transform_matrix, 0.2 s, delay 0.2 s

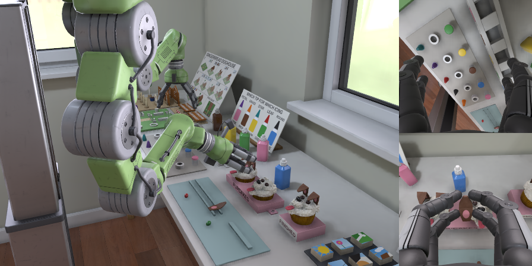R 470 33 125, 85 0 -53, 0 -100 0, 9, tips 19 -12 145, 18 12 145, -18 18 146, -18 -17 146. L 415 539 167, 0 0 -100, 86 -50 0, 126, tips 18 74 147, 18 -74 147, -18 -74 147, -18 74 147. Base. Camera -33 -890 639, 33 87 -37, 93 -36 -2
right matrix: 0.529 -0.004 0.849 0.470 -0.002 -1.000 -0.003 0.033 0.849 0.000 -0.529 0.125; gripper: 0.009; thumb: 0.019 -0.012 0.145; index: 0.018 0.012 0.145; middle: -0.018 0.018 0.146; ring: -0.018 -0.017 0.146
left matrix: 0.504 0.864 0.002 0.415 0.864 -0.504 -0.001 0.539 0.000 0.002 -1.000 0.167; gripper: 0.126; thumb: 0.018 0.074 0.147; index: 0.018 -0.074 0.147; middle: -0.018 -0.074 0.147; ring: -0.018 0.074 0.147
base: 0.000 0.000 0.000

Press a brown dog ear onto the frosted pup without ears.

right matrix: 0.211 -0.005 0.978 0.504 0.000 -1.000 -0.005 0.022 0.978 0.001 -0.211 0.123; thumb: 0.019 -0.013 0.145; middle: -0.018 0.012 0.144; ring: -0.018 -0.010 0.144
